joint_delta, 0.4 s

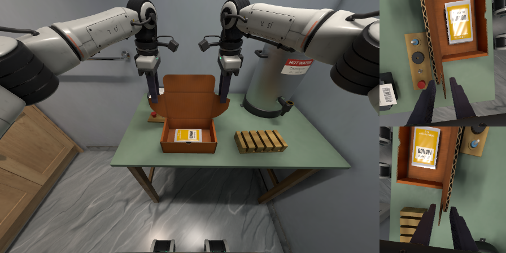R joints 107 11 -104 47 -73 95 -54, 602 -135 195, 0 -5 -100, 100 -1 0, 30. L joints 101 12 -90 47 -86 101 -55, 603 141 194, 0 5 -100, -100 1 0, 30. Torso joints 297. Base. Head 0 46. Camera 151 0 487, 70 0 -72, 0 -100 0

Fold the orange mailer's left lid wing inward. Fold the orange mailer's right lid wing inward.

R498501500502499497500470 L497501499501499498500470 B500500500 E500500
